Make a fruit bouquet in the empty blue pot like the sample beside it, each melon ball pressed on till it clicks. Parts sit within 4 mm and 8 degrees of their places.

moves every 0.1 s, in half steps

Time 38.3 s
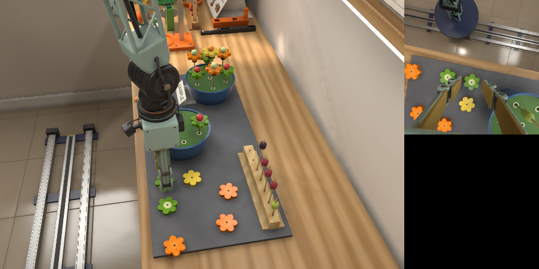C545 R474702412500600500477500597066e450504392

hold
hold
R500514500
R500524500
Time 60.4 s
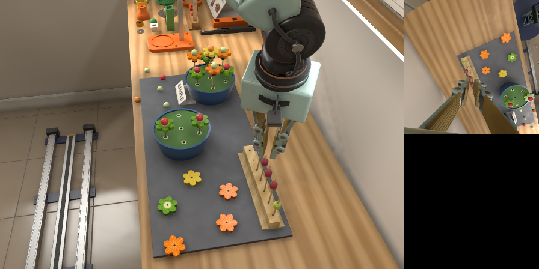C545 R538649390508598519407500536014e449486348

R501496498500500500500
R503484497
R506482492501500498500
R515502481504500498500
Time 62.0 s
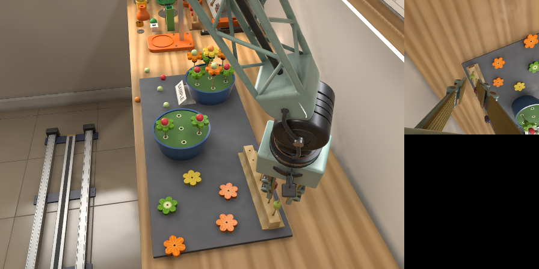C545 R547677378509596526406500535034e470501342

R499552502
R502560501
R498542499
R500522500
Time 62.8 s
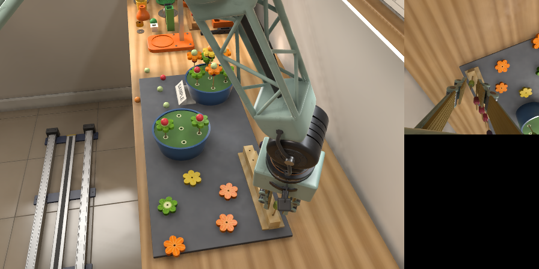C545 R547688378509596526406500535032e476508344

hold
hold
hold
hold
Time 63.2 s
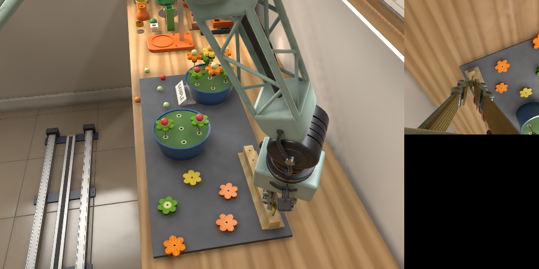C545 R547688378509596526406500535017e476508344

R500480500500500500496
R500452500
R498414499
R500390500
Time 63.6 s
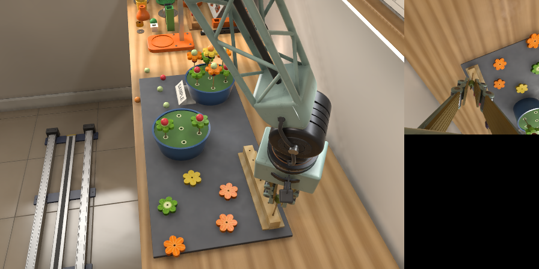C545 R547678378510596526406500535017e470502343

R499376502
R497376507
R480392528499494502500
R463414550499490502500
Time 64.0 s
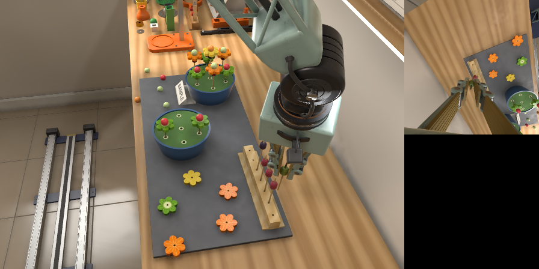C545 R546655379510596526406500535017e455489341

R447446575500488500500
R434472591502484501500
R428494599503482503500
R427506600502482504500
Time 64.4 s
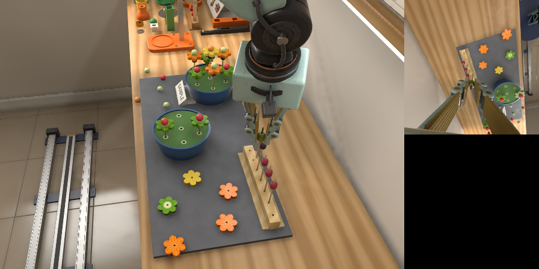C545 R532645398508596526403502524017e444483349

R427510600503482503500
R424512601503482503500
R427510598503482503500
R427510600503482503500
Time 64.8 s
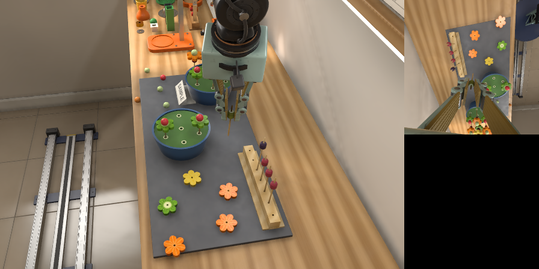C545 R516647420504596526401501511017e438482360

R425510599503482503500
R425510599503482503500
R425510599503482503500
R427514600503482503500
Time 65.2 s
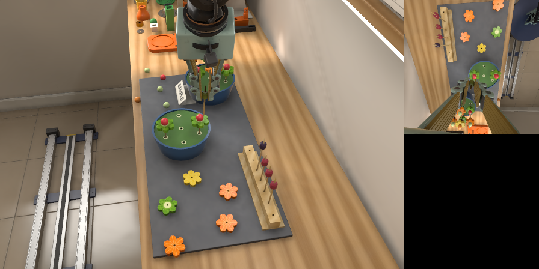C545 R501649441500597526400501498017e433483372

R428524596503482503500
R430540593503482503500
R442566579505486504500
R457582560506490502500
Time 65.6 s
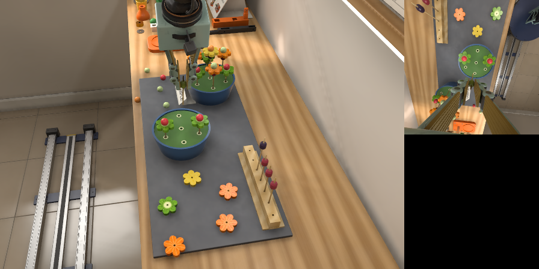C545 R487655458497597525401500487017e431488385

R475578534504494501500
R489558514
R497532503
R500512500502500501500
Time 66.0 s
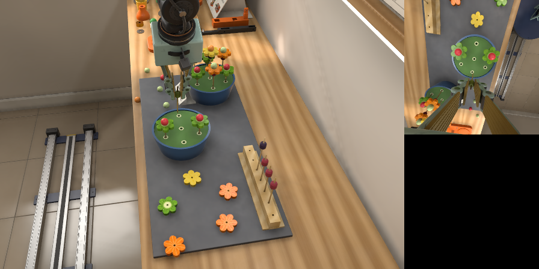C545 R483670465496596527401500483017e435494393

hold
hold
R504506501
R507508501
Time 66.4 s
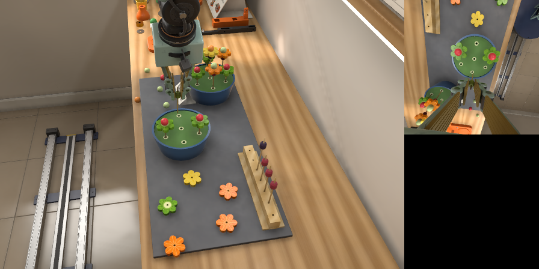C545 R483670465495596527401500483017e436495393

R506510502
R502510501
R500518500
R498526499
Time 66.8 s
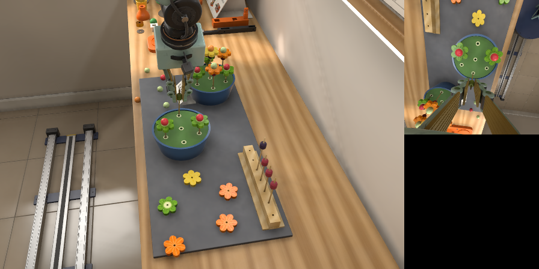C545 R484673465495596527401500483017e437497394

R498536499
R496540499
R496536499
R495528496
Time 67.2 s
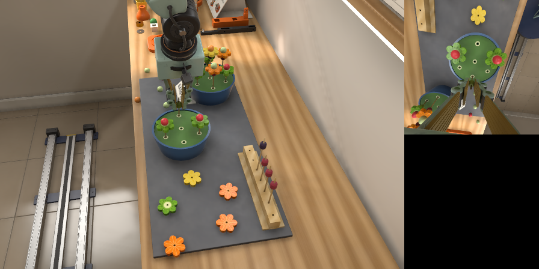C545 R483680465495596527401500483017e441501398

R497516497
hold
hold
R500500500500500500517
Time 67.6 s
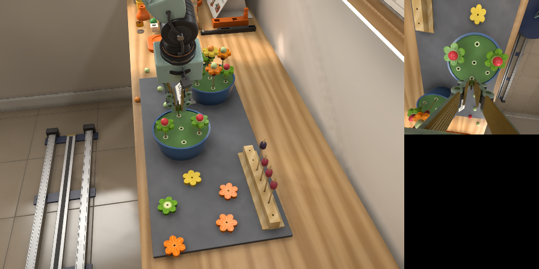C545 R483683465495596527401500483017e441502398

hold
hold
hold
hold
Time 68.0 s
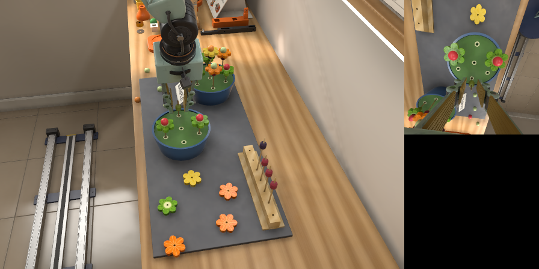C545 R483683465495596527401500483034e441502398

hold
R500492500
R500454500
R500420500
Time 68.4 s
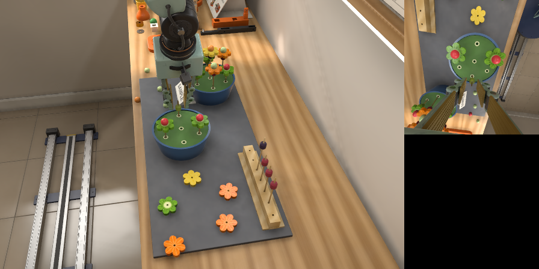C545 R483677465496596527401500483034e439499396

R498436499
R502478501
hold
hold
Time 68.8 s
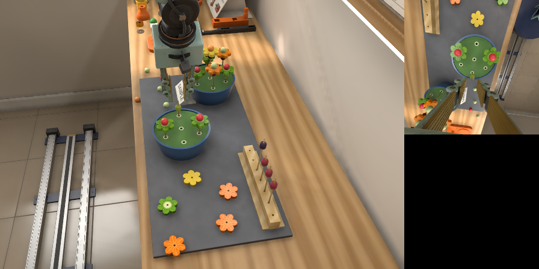C545 R483671465495596527401500483034e436495393

R500478497
R499458492
R497444472497502500500
R496452453494506501532
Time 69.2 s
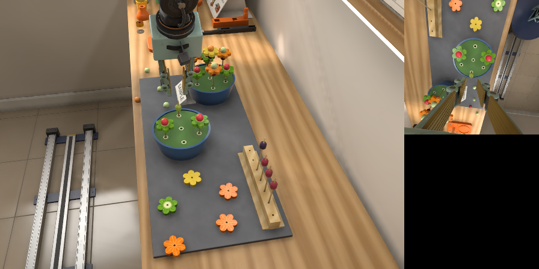C545 R482664462496596527401500484034e432490389

R495474429490510500500
R493502410488512498500
R495526404488512498500
R494536403487512500500
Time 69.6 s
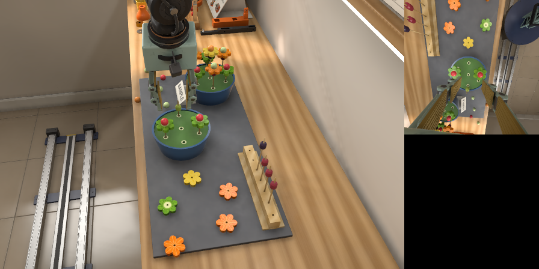C545 R481663442499598521400501493066e429485380

R494540403486512502500
R494542403484512500500
R494542403484512500500
R493540404486512499500
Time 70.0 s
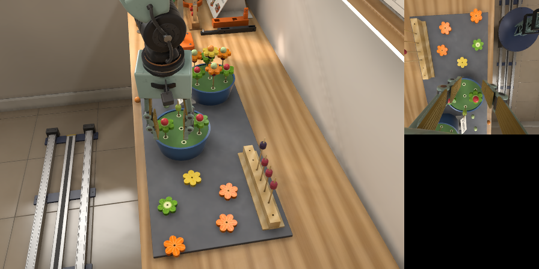C545 R480671424500599514400500501066e433485376

R494542403486512502500
R491544403486512502500
R494554405484510500500
R493566413486510502500
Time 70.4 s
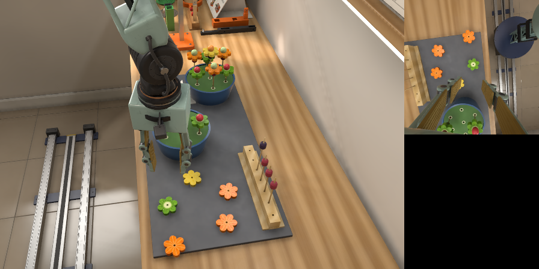C545 R479680404500600506400500509066e439487373

R494584428489508501500
R496598445490506500500
R497586469493504499500
R497562487
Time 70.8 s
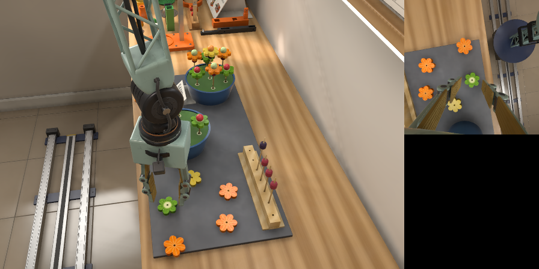C545 R478700392500600501401499514066e454499376

R498530496
R498510499
R498500499498500499500
hold
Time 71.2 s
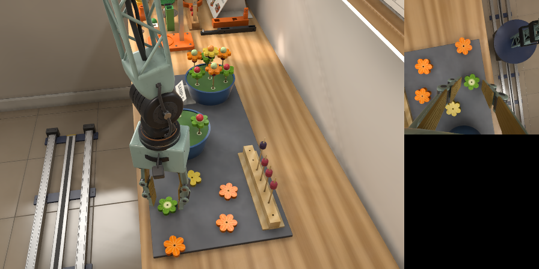C545 R478702391500600500401500514066e457502378

hold
R500514500
R500526500
R500522500
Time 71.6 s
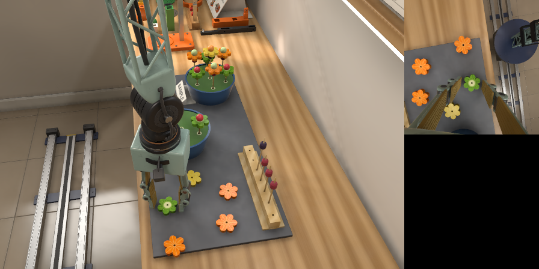C545 R478706391500600500401500514066e459504380

hold
hold
R500500500500500500479
R500500500
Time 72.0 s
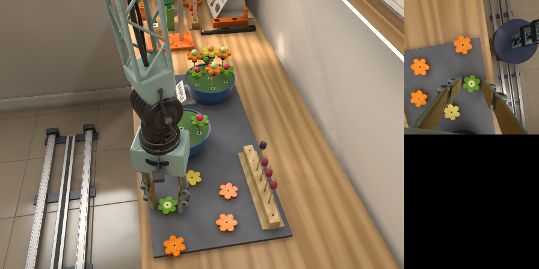C545 R478706391500600500401500514064e459505380

hold
hold
hold
hold
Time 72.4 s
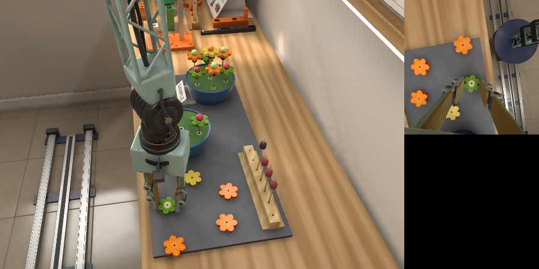C545 R478706391500600500401500514047e459505380

R500500500500500500497
hold
hold
hold
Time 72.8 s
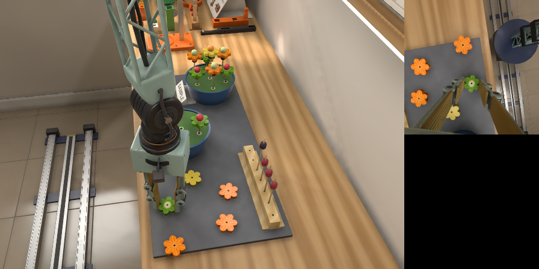C545 R478706391500600500401500514045e459505380

hold
R500478503
R501452506
R501418521500498500500
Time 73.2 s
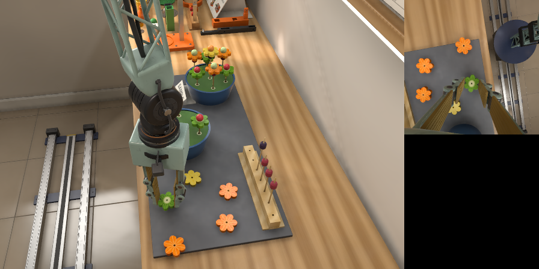C545 R478699392500600500401500514045e455501378

R504398539500494500500
R504394562499492502500
R506406582499490502500
R508424602499488502500
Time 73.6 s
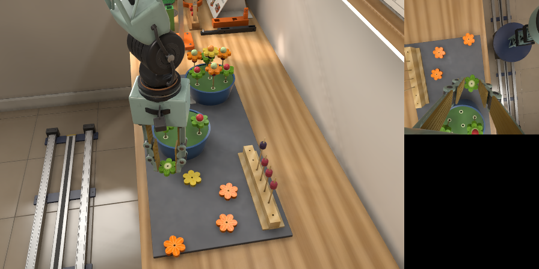C545 R479677407500600499400500508045e438488376

R508434612502486501500
R508448617502486501500
R509458620502486501500
R506462623503486500500
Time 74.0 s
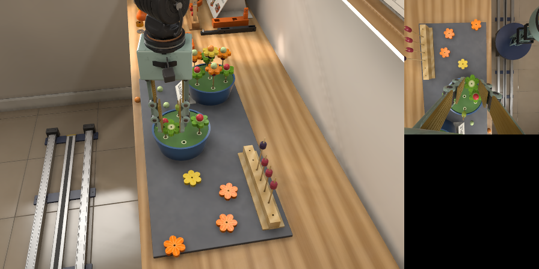C545 R480666431500600498400500498045e429486384

R508464624504484501500
R508470624504484501500
R510482621504486501500
R507510606503488500500
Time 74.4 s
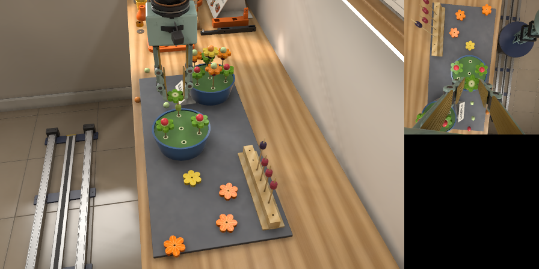C545 R482660454500600498401500488045e427491395

R506538582503490500500
R504554549506494499500
R502550520506496499500
R502532504
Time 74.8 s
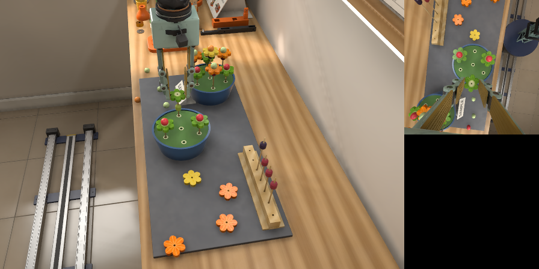C545 R482670466499600498401499483045e431499405

hold
hold
R500500500
hold
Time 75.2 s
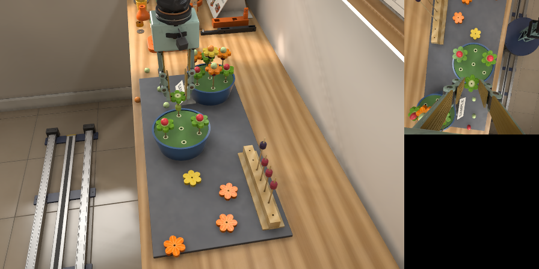C545 R483671466500600500401500483045e431500405

hold
R500506500
R500512500
R500520500
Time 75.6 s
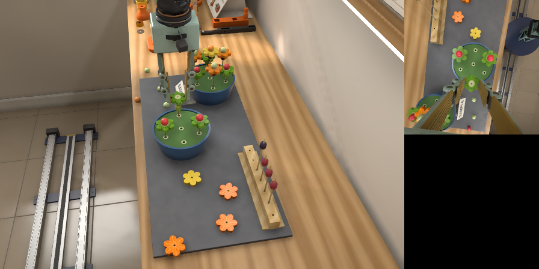C545 R483673466500600500401500483045e431500405

R500522500
R500524500
R500524500
R498516499
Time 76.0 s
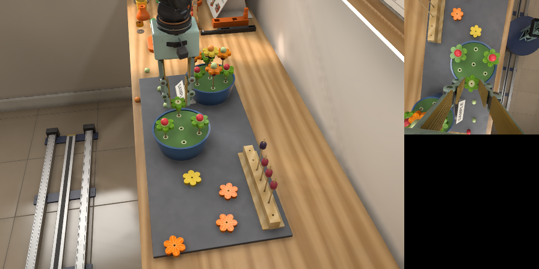C545 R483678466500600500401500483045e433503408

hold
hold
hold
R502500501500500500517
hold
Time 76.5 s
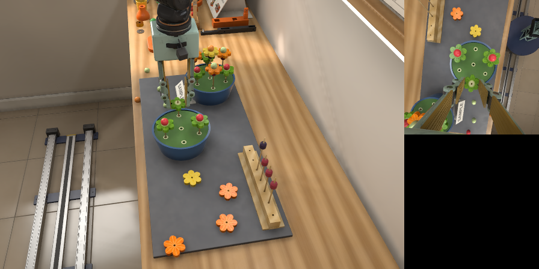C545 R482678466500600500401500483045e433503408

hold
hold
hold
hold
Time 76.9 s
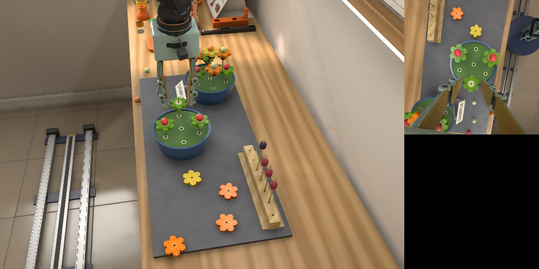C545 R483678466500600500401500483062e433503408

R500496500
R500474500
R500452500
R498460499
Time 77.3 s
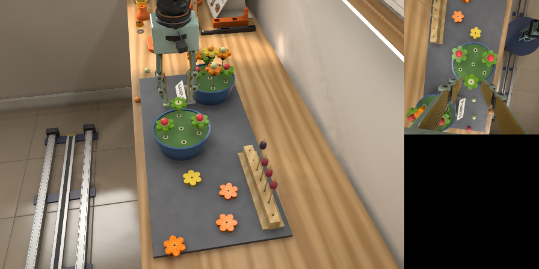C545 R482671466500600500401500483062e432501406

hold
hold
hold
R498478506
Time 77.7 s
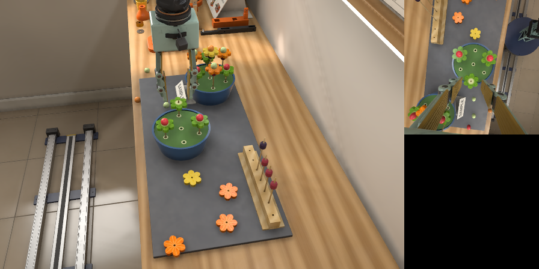C545 R482671466500600500401500483062e431500405

R496460517
R487456548
R479472583500500500473
R471496613
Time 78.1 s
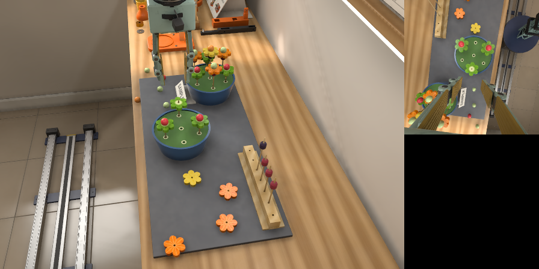C545 R479663479500600500401500483062e427499407

R465514626
R465526633
R465530633
R464534630
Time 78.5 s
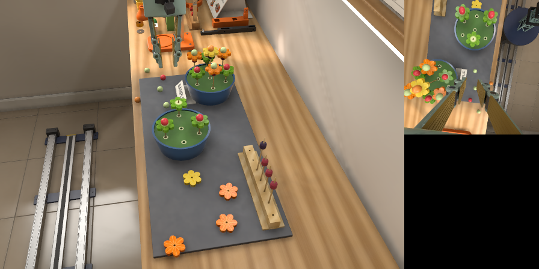C545 R472668506500600498401499483035e424511424

R465546629
R467564620
R473582607
R478602585
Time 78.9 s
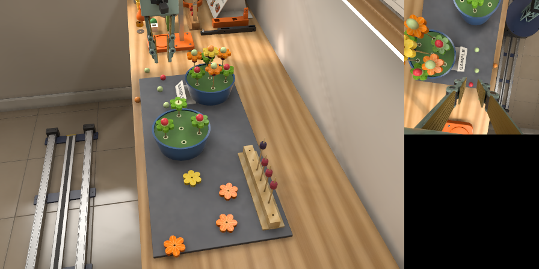C545 R465682531499600497401499483035e422530442

R484612561
R490600535
R496572515
R500534503
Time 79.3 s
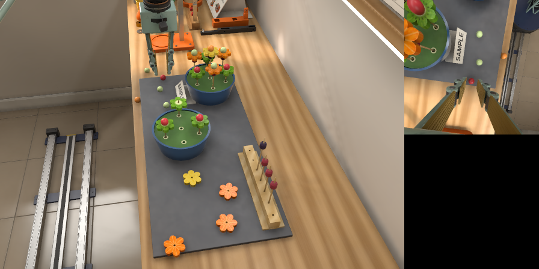C545 R463700537500600498401499483035e422546452

hold
hold
hold
R500522500
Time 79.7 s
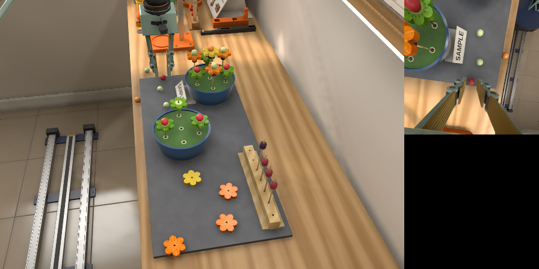C545 R464701537500600500401500483035e423546452

R500538500
R500534500
hold
hold
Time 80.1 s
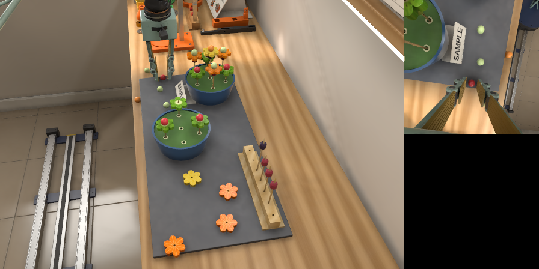C545 R464706537500600500401500483035e423549453

R500502500500500500484
hold
R500500500
hold
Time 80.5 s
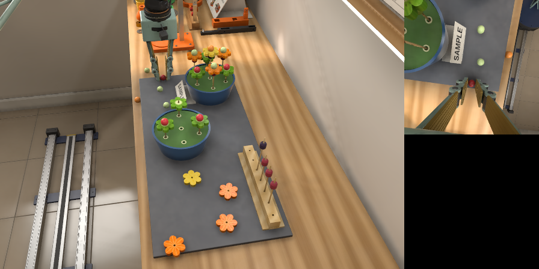C545 R464706537500600500401500483022e423549453

hold
hold
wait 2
R503478497
R504454488
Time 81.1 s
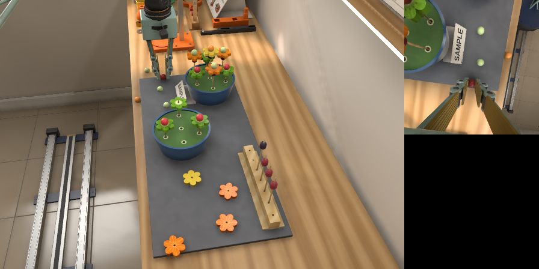C545 R464703537500600500401500483022e423548452

R509424463
R517414437
R524420409
R530436393
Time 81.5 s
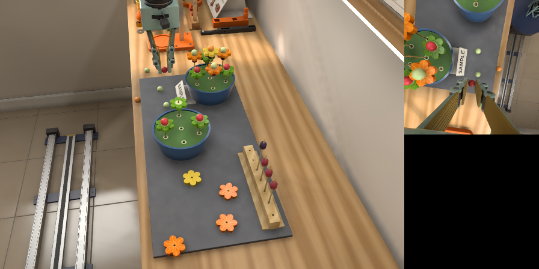C545 R468687521501600501401501483022e424531441

R532448384
R531452381
R533454380
R533454380
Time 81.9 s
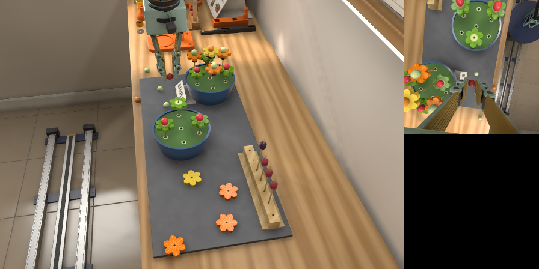C545 R474678500500600502401501483022e427513424

R533454380
R533456383
R529466390
R525480405
